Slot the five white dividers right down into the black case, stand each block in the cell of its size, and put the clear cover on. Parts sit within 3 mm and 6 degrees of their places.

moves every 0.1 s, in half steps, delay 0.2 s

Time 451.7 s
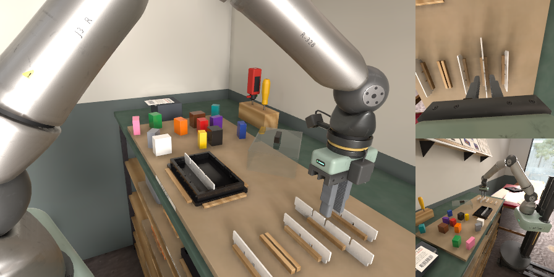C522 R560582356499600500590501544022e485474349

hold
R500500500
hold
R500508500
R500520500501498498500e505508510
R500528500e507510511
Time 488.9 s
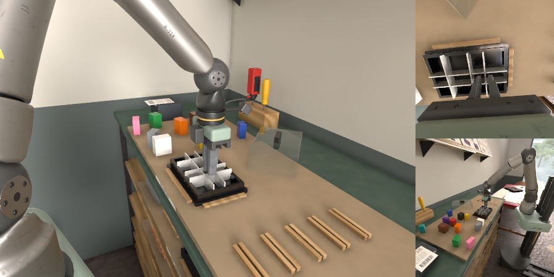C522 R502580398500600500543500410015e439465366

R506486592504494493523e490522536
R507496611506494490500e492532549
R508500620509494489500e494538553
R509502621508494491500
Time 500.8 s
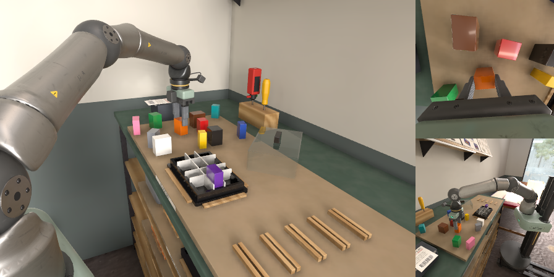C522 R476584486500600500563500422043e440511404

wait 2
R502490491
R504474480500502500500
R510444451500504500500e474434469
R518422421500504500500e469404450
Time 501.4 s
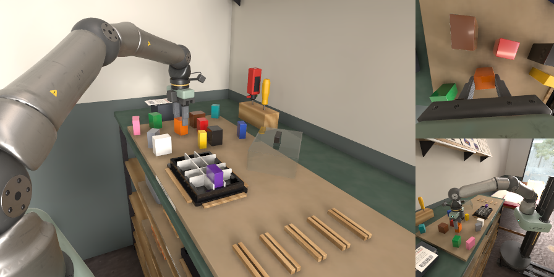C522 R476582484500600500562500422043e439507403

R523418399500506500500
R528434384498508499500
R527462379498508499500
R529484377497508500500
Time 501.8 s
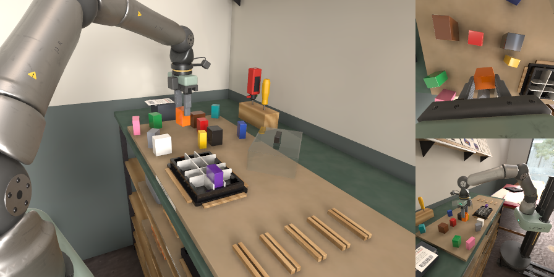C522 R481566463500600501558501419043e433485389

R527496379497508500500
R529498380498508499500e496446436
R527498379500508500500e499450436
R527500379499508502500
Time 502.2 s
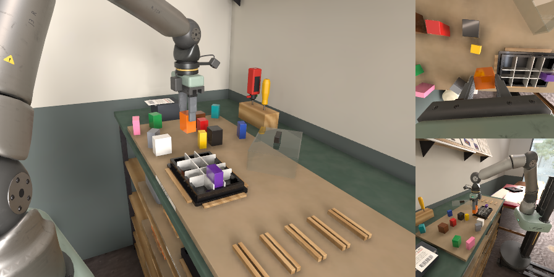C522 R487564436500600501553500415043e432470374

R530500378497508500500
R529498380498508499500
R528498382498508499500
R527498389499508502500
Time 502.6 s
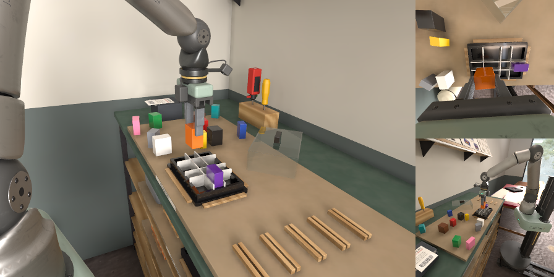C522 R493564409500600501548500412043e434460358

R522500413499506502500
R514502441498504499500
R508508470
R503512490
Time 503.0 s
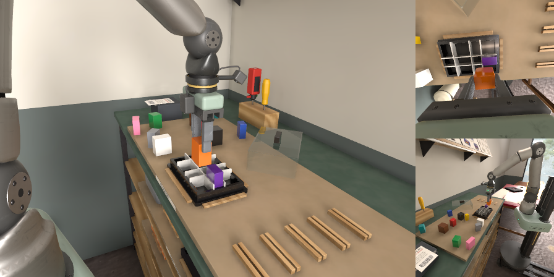C522 R497565389500600500544500410043e436455346

R501508498
hold
hold
R498510499
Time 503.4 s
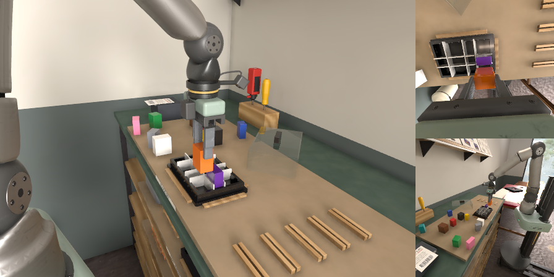C522 R498566388500600500544500410043e437455346

R497520497
R496526499
R499528502e499512528
R500528500
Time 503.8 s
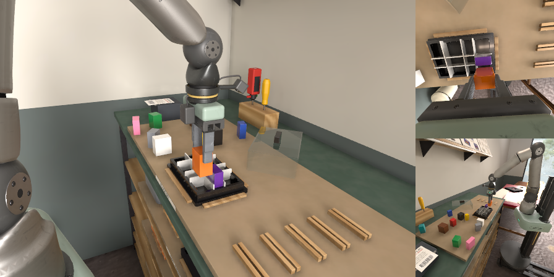C522 R497569387500600500544500410043e437456348

R500526500
R502522501
R500520503
R500524503
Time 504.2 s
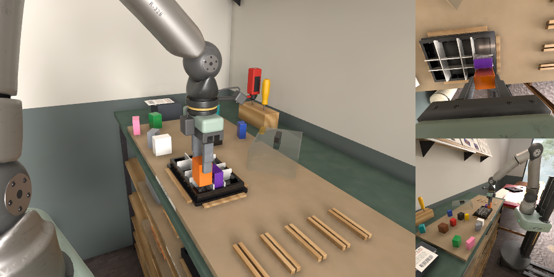C522 R497576388500600500544500410043e438458354

R500526500
R500522500
R500514497
R498508499
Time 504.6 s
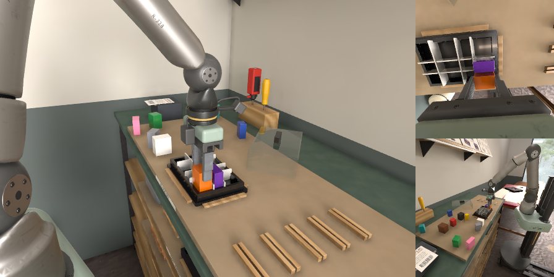C522 R497581388500600500544500410043e439460357

hold
hold
R500500500500500500510
R500500500500500500509
hold
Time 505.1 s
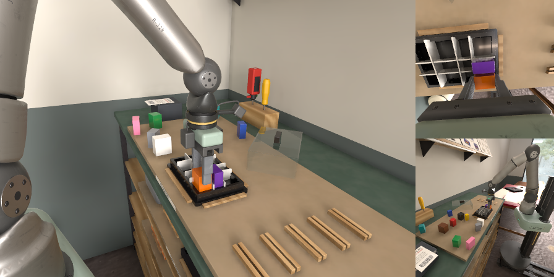C522 R497582388500600500544500410043e440461358

hold
R500494500
R500484500
R500470503
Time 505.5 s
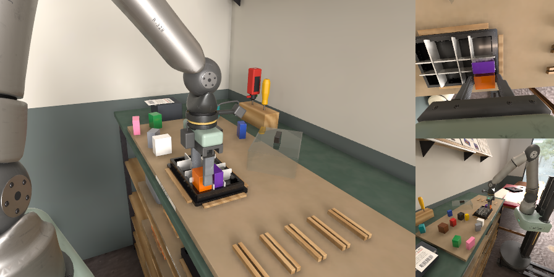C522 R497582388500600500544500410052e439460358

R501458508
R501462527
R500480555500502497500
R498496582501502496497
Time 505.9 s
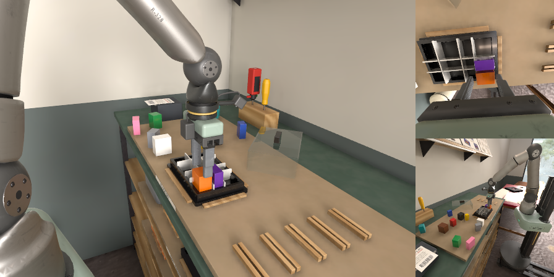C522 R497576389500600500544500410052e438458354

R498500601502502494500
R499500612504502493500e482536564
R498502616504500493500e481540565
R496500615504500493500e486542562
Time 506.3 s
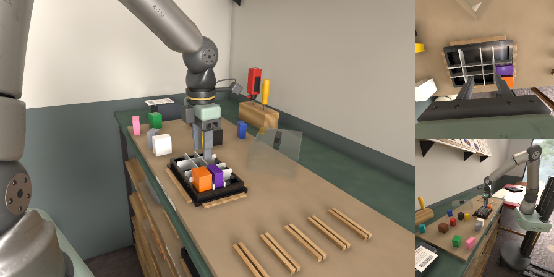C522 R497573409504600501542499409049e434465366

R499500615505502494500e492544559
R498500614505502494500
R499500615504502493500
R499500615504502493500
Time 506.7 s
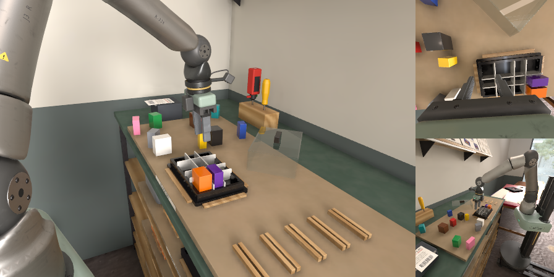C522 R497573435509600503541499409049e432475380

R499502615505502494500
R500500613505502494500
R499500615505502494500
R500500608505502494500
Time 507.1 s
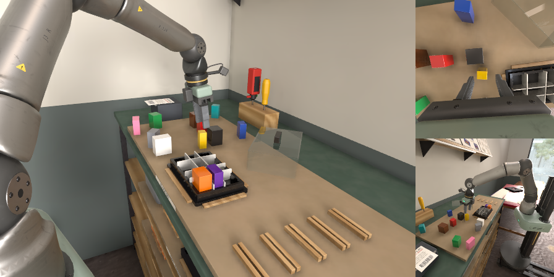C522 R497573460514599505540499408049e434489393

R500500595505500494500
R501500569504500495500
R500502540
R501504517
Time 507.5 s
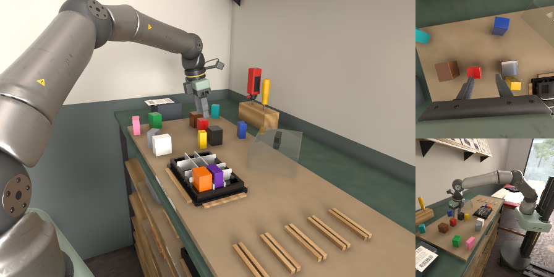C522 R496573481518598507539500408049e439502401

R502510507501500498500
R502512501
R500506500
hold
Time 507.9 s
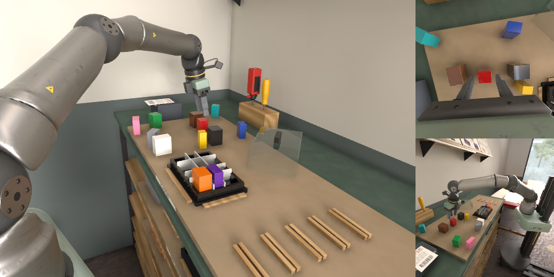C522 R496575487519598508538500408049e441508403

hold
R500518500
R500534500500502500500
R499540502
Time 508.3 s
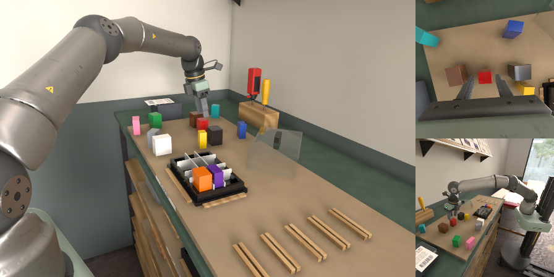C522 R496576487520598508539500408049e441508403

R499534502
R498522499e493510505
R498510499500500500460e492504501
R500502500500500500460e497502500
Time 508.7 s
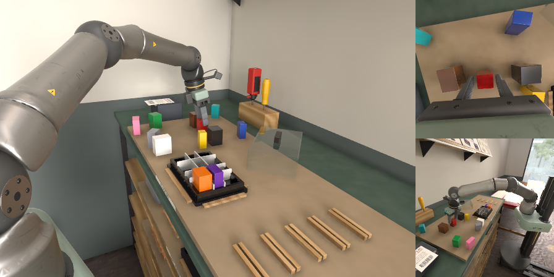C522 R496584487519598508538500407049e441511404

R502502501500500500460
R500502500500500500490
R500502500500500500490
R500502500500500500490
hold
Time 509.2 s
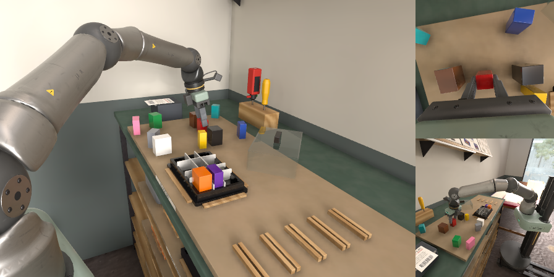C522 R496585487520598508538500407035e440512405

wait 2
R500492500
R500476497
R499448489
R495428475
R489428448500498500500
R487444420
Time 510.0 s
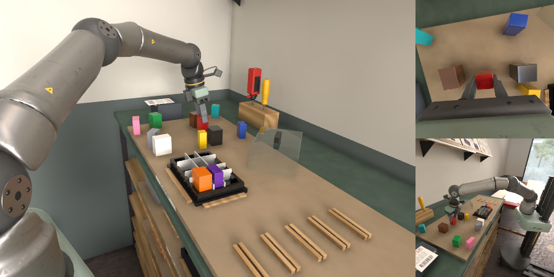C522 R496577485520598508538500407035e438505402

R481468399500498500500
R479488390499496502500e450416436
R480496385497496500500e458426432
R480500385e469430429
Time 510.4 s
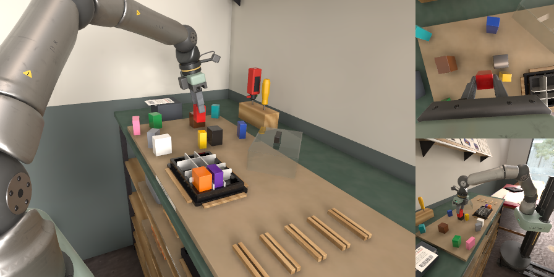C522 R492567466519598509540501408035e428484389

R480500385498498499500e476434424
R480500385e483438422
R481500389499498502500e489444420
R482502398499496502500
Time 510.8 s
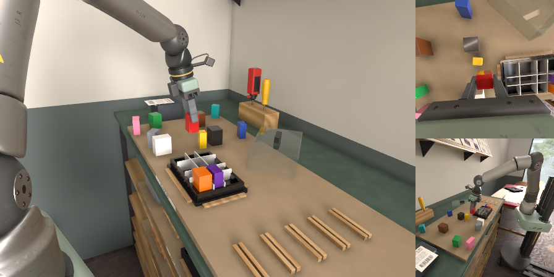C522 R487567441520598509542500409035e422469371

R487516420
R492528448
R495530475
R498522490
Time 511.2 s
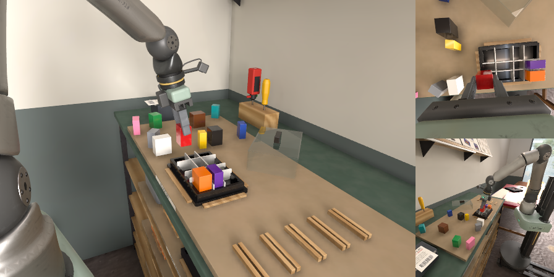C522 R484569420519598510543501410035e422461359

R500512497
hold
hold
R499502502
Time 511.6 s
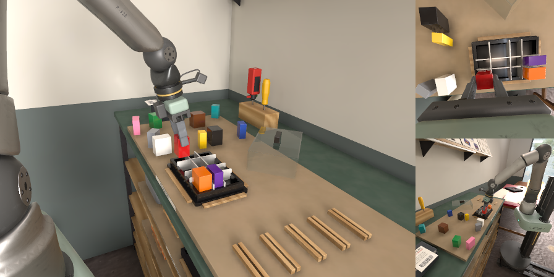C522 R483573418519598509543500410035e422462360

R496504502
R497510500
R500514500
R503516500
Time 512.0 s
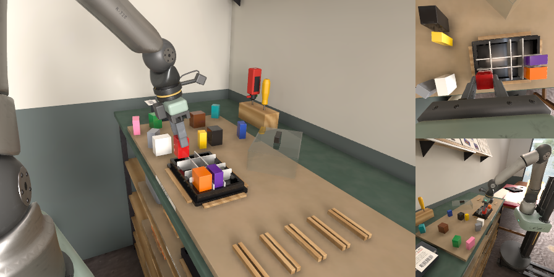C522 R483575418519598509543500410035e422462361

R501518498
R500524500
R500528500
R500524500
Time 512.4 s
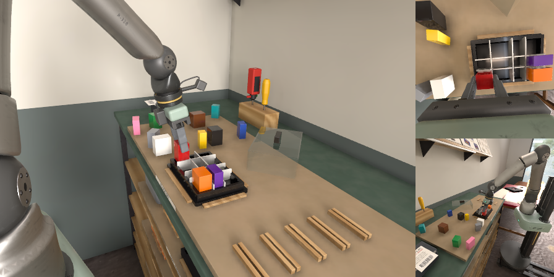C522 R483579418519598509543500410035e423464364

R500514500
R498506499
hold
R500500500
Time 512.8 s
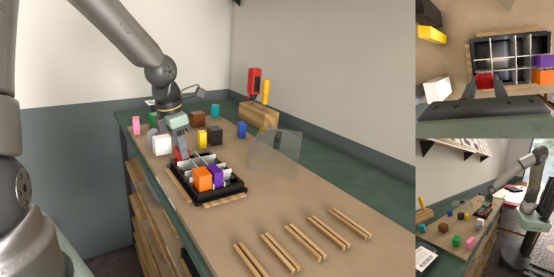C522 R483583418519598509543500410035e424465366

hold
R500500500500500500510
R500500500500500500509
hold
hold
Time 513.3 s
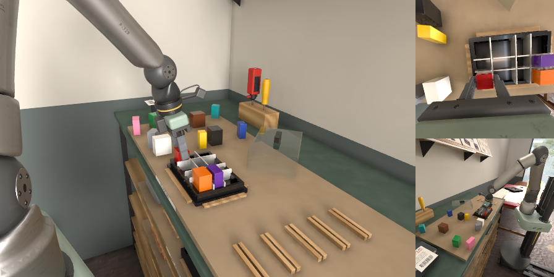C522 R483583418519598509543500410045e423465366

hold
R500490500
R500476500500500500510
R500462503
R501454508
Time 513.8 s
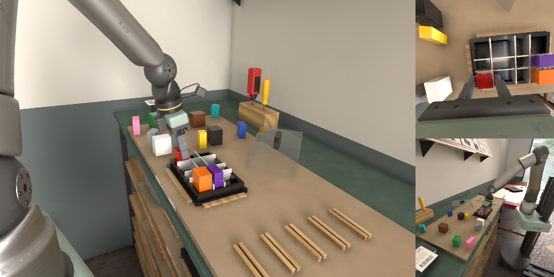C522 R483581418519598509543500410045e423465366

R501468530500498497500
R506486555502498494500
R508498583505498491500e480534551
R509500603508498488500
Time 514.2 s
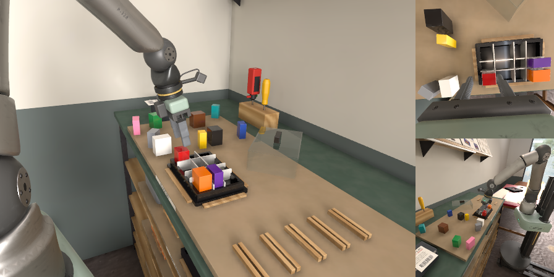C522 R484573425521597510544500410054e421464365

R509500613506498487500
R510498614508500488500
R511500617509498487500
R511500617509498487500
